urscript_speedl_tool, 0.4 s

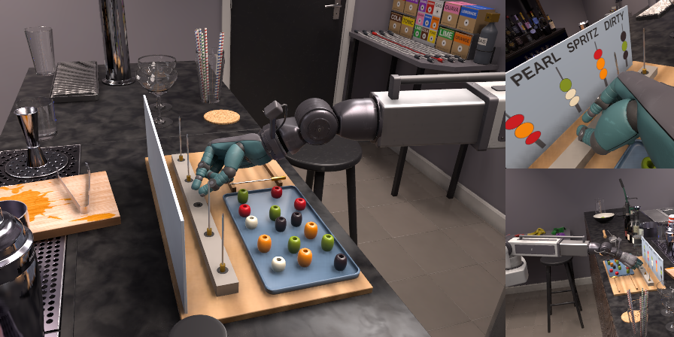R -76 403 687, -55 58 -59, -71 5 71, 0, tips 15 35 122, 17 55 121, 6 36 87, -9 31 78, -18 32 70. Base. Camera 471, 2 47 88, 100 -4 0

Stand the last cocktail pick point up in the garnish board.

speedl(in_tool([-0.017, -0.003, -0.022, 0.02, -0.24, 0.09]), a=5)
rq_move(251)
set_thumb([0.000, -0.010, 0.000])
set_index([-0.003, 0.018, 0.005])
set_middle([-0.003, 0.000, 0.002])
set_ring([-0.003, -0.001, 0.002])
set_little([0.000, 0.000, 0.000])
set_base([0.000, 0.000, 0.000])
